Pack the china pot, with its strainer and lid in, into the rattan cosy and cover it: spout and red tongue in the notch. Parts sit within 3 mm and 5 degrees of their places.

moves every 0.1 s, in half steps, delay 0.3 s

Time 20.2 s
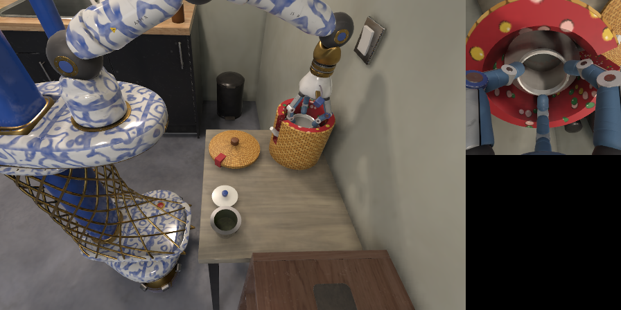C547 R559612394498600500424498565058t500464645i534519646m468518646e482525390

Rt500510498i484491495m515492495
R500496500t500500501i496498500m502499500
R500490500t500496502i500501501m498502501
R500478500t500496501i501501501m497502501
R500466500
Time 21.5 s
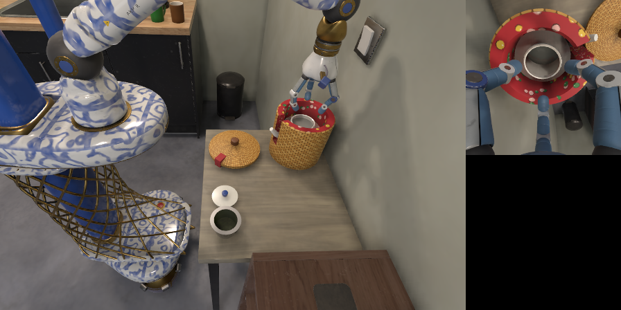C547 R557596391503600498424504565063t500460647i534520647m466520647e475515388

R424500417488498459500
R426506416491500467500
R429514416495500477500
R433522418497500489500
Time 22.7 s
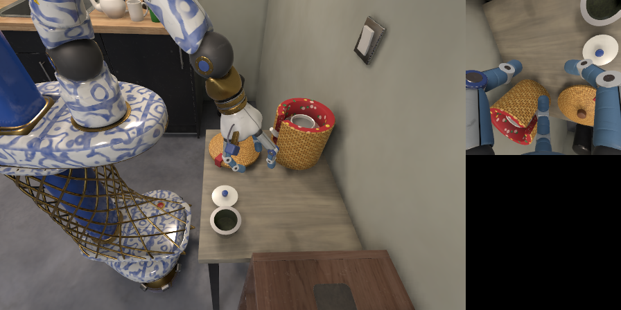C547 R515604340537592491430534562063t500460647i534520647m466520647e436490364

R462554448505502528500
R480546470502500517500
R492532488
hold
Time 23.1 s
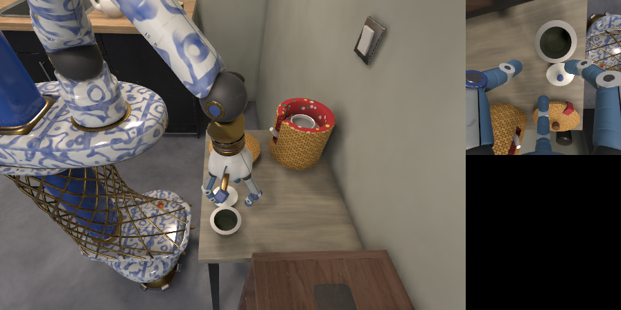C547 R504614326511599498424510564063t500460647i534520647m466520647e441500348

R499502501500500500500
hold
hold
hold
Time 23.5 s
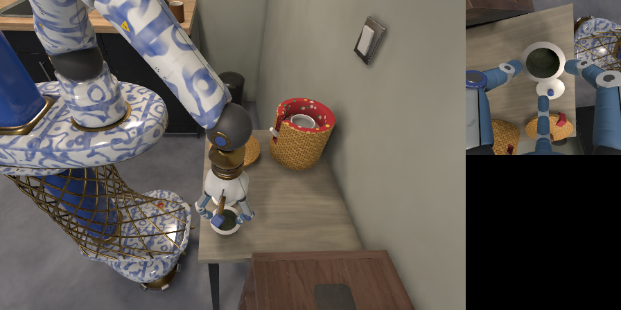C547 R500623320500600500423500564063t500460647i534520647m466520647e445505343

R501514499t500498500i502501500m498501500
R501528499t500494500i505503500m494503500
R501534499
R500532500499500499500
R500526500
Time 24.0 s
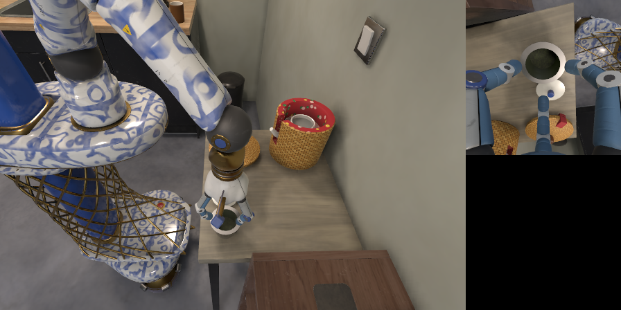C547 R500625320500600500423500564065t500459647i535520647m465520647e445505343

R499518499
R500510500
R500502500
hold
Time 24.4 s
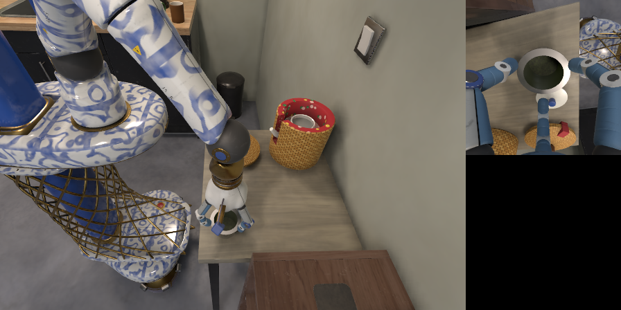C547 R500632320501600500423501564075t500454647i539523647m460523647e448509341

hold
Rt500503500i497498500m503499500
Rt500505500i495497500m504498500
Rt500505500m504498500
Rt500505500i499499500m504497500
Rt500505500m504497500
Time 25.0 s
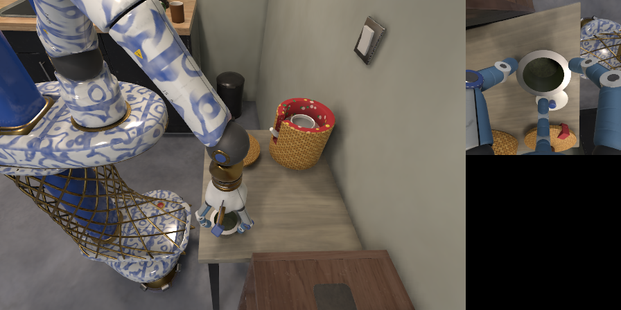C547 R500632320501600500423501564074t500455647i539522647m461523647e449509341

Rt500505500m504498500
Rt500505500m505498500
Rt500505500m505498500
Rt500501500m504497500
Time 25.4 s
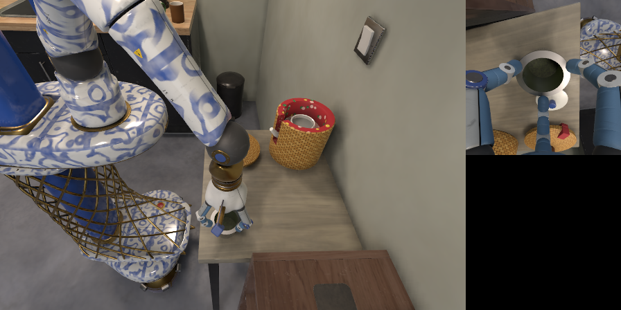C547 R500632320501600499423501564065t500461647i536521647m465520647e449509341

Rt500504499i496498499m503498499
Rt500507498i491495498m508495498
Rt500511497i486492497m513492496
Rt500512497i487492497
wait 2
R500500500
R500498500
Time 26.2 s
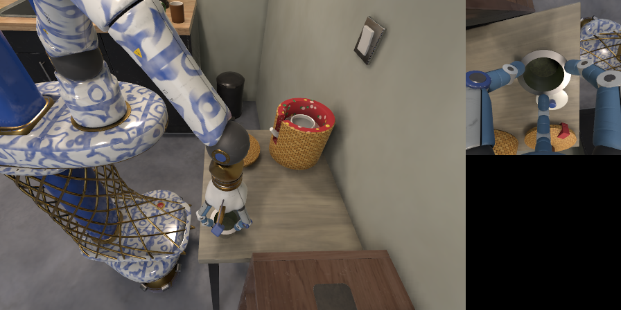C547 R500632320501600500423501564060t500464647i534520647m468519647e449509341

R500492500
R500482500
R500474500
R500472500
R500480500
R500492500
hold
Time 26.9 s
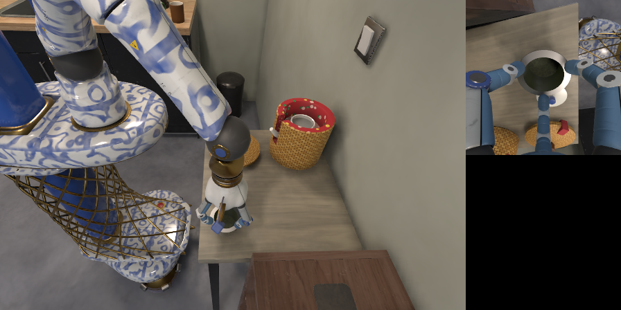C547 R500629320501600500423501564060t500464647i534520647m468519647e447507342

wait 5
R500500500
hold
hold
R504478504
R510456513
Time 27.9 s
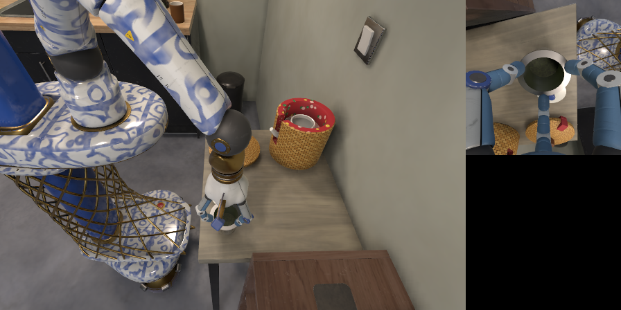C547 R500626320501600500423501564060t500464647i534520647m468519647e446506342

R523442530
R538438549
R551438562
R555440566
R555442569501500501500
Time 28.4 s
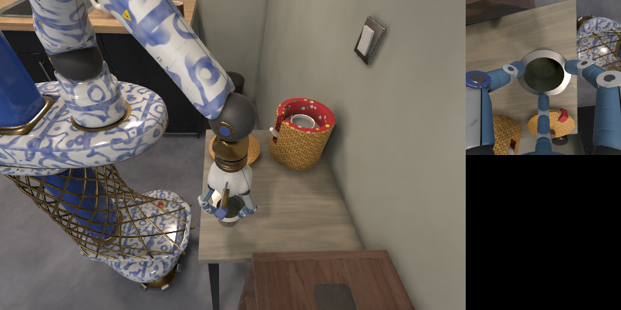C547 R502618323501600499423501564060t500464647i534520647m468519647e445503346

R555440569
R553442568
R555442566500500500500
R556444568
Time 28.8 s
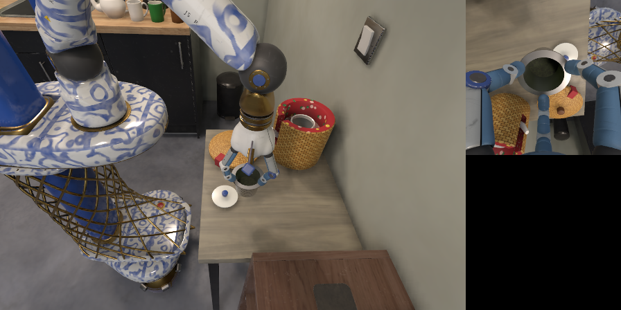C547 R514605337501600500423501564060t500464647i534520647m468519647e447499354

R555448569
R558454572
R560462575
R563474578
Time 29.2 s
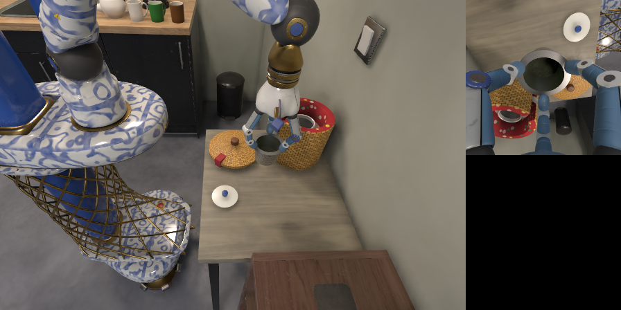C547 R526593352500600500423501564060t500464647i534520647m468519647e451499361

R562484579
R563494581
R564504582
R562514577
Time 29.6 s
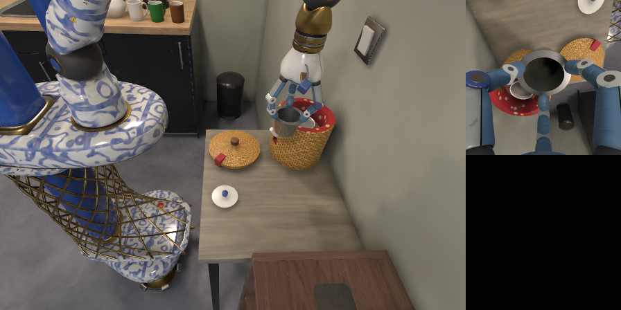C547 R539584368500600500423500564060t500464647i534520647m468519647e460503367

R555518569
R541520552
R526518533
R512512516
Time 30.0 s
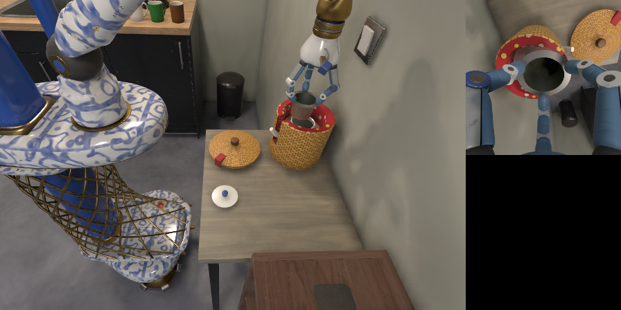C547 R553585386500600500423500564060t500464647i534520647m468519647e472513375

R504504504
hold
hold
R497514500
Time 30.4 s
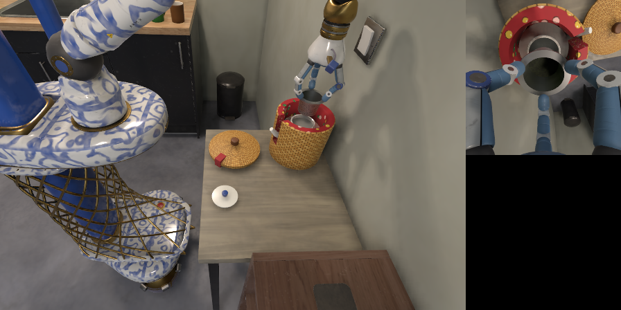C547 R559588394500600500423500564060t500464647i534520647m468519647e479520380

R496530498503500500500
R496544498
R500552500
R500558500
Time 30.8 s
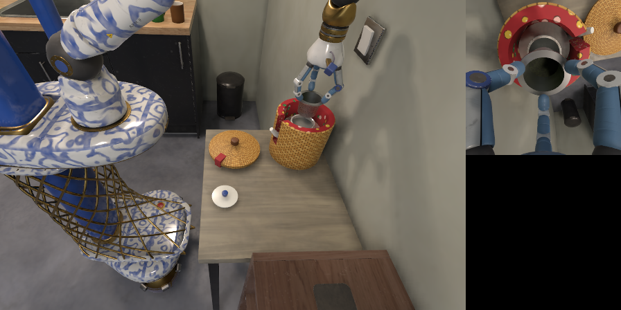C547 R559590394501600500423501564060t500464647i534520647m468519647e479520380

R500558500
R499546499
R500534500
R500524500
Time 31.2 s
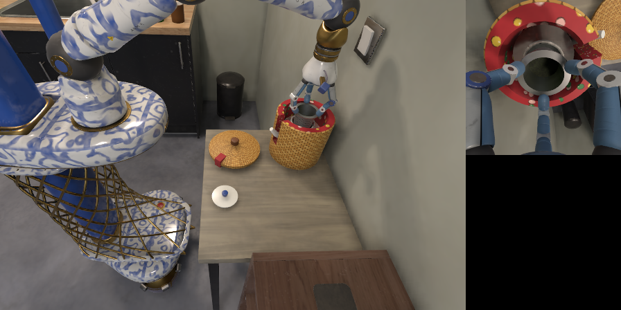C547 R559603394500600501423500564060t500464647i534520647m468519647e480523379

R500518500
R499510499
hold
hold
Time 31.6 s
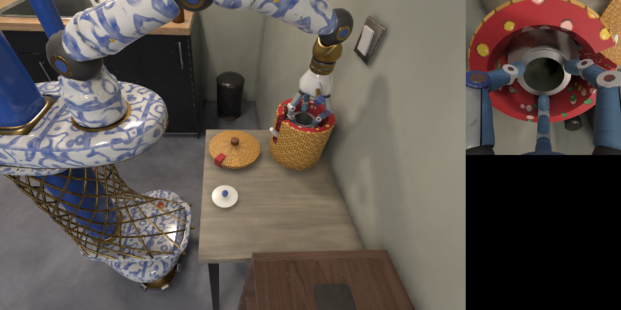C547 R559610394500600501423500564060t500464647i534520647m468519647e482525378

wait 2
Rt500508497i490494497m510494497
Rt500501499i496498499m503498499
Rt500496500i500500499m498501500
Rt500495500i501500500m497501500
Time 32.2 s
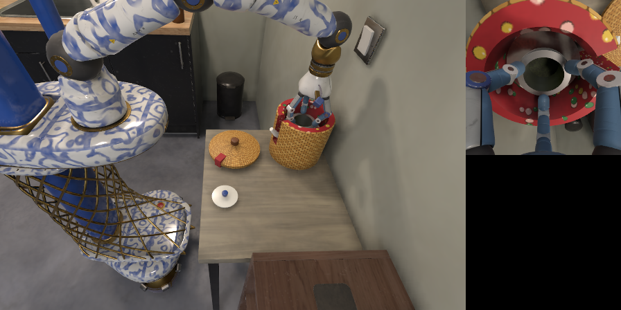C547 R559611394500600501423500564060t500464647i534520647m468519647e482525378

hold
hold
R500494500
R500486500
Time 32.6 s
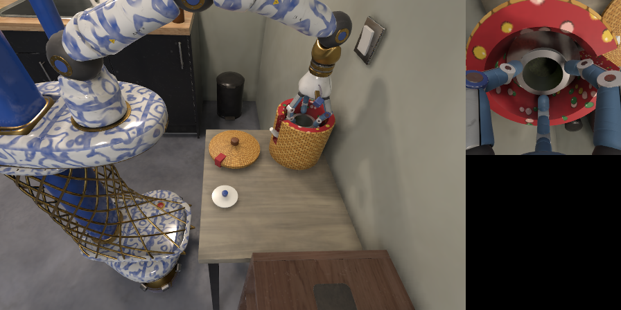C547 R559611394500600501423500564063t500460647i534520646m466520647e482525378

R500472500t500501500
R500458500
R500448500
R500446500
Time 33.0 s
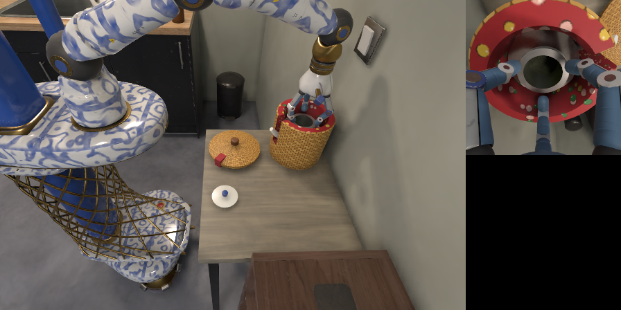C547 R559609394500600501423500564065t500459647i535520647m465520647e481525378

R500464500
R500486500
hold
hold
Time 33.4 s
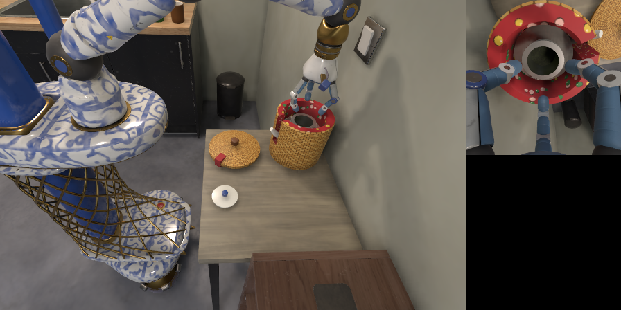C547 R559598394501600501423500564065t500460647i535520647m465520647e480522379

R490482493499500493500t500506500i495497500m505497500
R479466484498502486500t500511500i490495500m510494500
R456468468496504473500t500512500i489494500m511494500
R436482456494506462500t500512500i489494500m511494500
